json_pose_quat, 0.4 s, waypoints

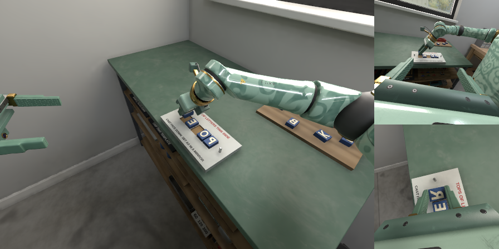R 603 -2 63, 47 31 -83, 56 -83 0, 39. L 399 275 214, 29 -93 -21, -95 -30 -2, 110. Base. Camera 172 0 433, 69 0 -72, -1 -100 0
{"right": {"position": [0.603, -0.002, 0.063], "rotation": [0.084, -0.915, -0.278, -0.281], "gripper": 0.039}, "left": {"position": [0.399, 0.275, 0.214], "rotation": [0.368, 0.622, -0.465, 0.512], "gripper": 0.110}, "base": [0.000, 0.000, 0.000]}

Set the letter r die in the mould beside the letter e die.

{"right": {"position": [0.603, -0.003, 0.061], "rotation": [0.084, -0.914, -0.279, -0.281], "gripper": 0.034}, "left": {"rotation": [0.368, 0.621, -0.465, 0.512]}}
